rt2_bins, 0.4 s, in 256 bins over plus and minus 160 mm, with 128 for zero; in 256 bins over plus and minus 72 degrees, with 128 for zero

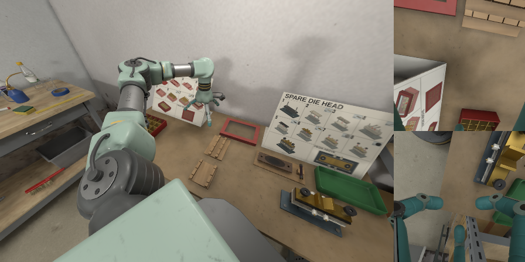R 461 -202 1040, 0 0 -100, 98 17 0, 53, tips 0 -35 136, 30 18 136, -30 17 136. L 472 506 980, 1 -2 -100, -45 -89 1, 142, tips 0 109 127, 96 -55 128, -95 -55 129. Base. Head 52 43. Camera 77 67 1410, 45 57 -69, 79 -62 0

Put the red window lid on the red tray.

0 128 128 128 128 128 128 159 128 128 128 128 128 128 128 128 128 150 102 118 129 128 65 0 128 128 128 128 128 128 128 128 128 128 128 128 128 128
